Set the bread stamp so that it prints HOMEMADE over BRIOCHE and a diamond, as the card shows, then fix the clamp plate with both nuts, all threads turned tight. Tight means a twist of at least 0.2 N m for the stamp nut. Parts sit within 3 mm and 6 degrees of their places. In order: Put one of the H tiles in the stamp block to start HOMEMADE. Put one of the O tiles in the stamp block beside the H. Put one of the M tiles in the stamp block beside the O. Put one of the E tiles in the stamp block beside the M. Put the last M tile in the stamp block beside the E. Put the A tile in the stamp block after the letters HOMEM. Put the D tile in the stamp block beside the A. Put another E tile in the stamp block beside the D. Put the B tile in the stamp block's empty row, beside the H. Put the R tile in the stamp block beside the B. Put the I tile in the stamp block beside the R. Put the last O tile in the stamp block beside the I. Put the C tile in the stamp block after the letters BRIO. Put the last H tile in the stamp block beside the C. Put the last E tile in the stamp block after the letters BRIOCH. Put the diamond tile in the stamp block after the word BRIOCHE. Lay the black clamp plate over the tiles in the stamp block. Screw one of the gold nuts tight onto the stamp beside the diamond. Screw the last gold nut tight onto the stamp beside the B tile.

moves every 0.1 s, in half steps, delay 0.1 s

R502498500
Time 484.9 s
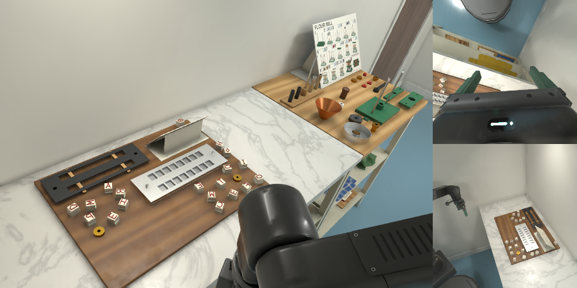C539 R524631307500600500465500406110e605529300

B503497500
B511490500
B522481500
B532472500
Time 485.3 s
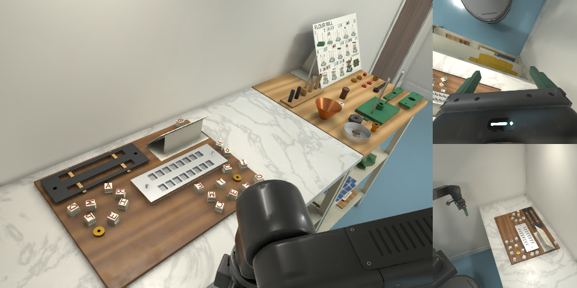C539 R523631310500600500465500406110e604529302

B539466500
B544462500
B546460500
B544461500
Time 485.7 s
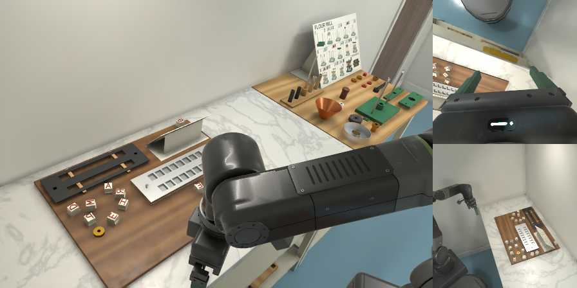C539 R511631331500600500465500406110e594529321

R502500500 B540465500
B533471500
B524478500
B514488500
